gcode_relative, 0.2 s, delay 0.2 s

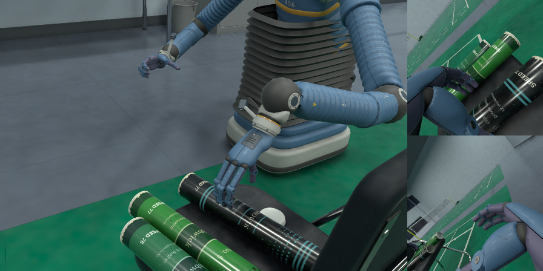R 682 -94 496, 17 99 0, 99 -17 0, 108, tips 15 -20 141, 23 103 142, 6 103 142, -11 104 137. L 883 679 505, 0 0 -100, -96 -27 0, 102, tips 15 17 141, 23 -100 142, 6 -100 142, -10 -101 137. Camera 1385 1251 1080, -49 -71 -50, -84 53 7

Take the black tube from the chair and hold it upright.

T2 G91 G1 X1.4 Y2.3 Z-28.0 A0.0 B-0.2 C0.0 S102.1
